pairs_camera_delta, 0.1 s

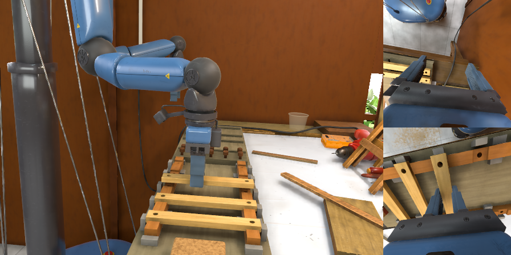R 13 112 721, -4 97 24, 9 -23 97, 25. L -71 -135 1445, -4 97 23, 9 -22 97, 94. Base. Camera 349, 4 -97 -24

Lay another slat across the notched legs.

R: position x=+1 y=+2 z=+1 rotation rx=+0.0 ry=+0.2 rz=-0.7 grip=-25 | L: position x=+0 y=+0 z=+0 | base forward=+0 left=+0 turn_left=+0.0
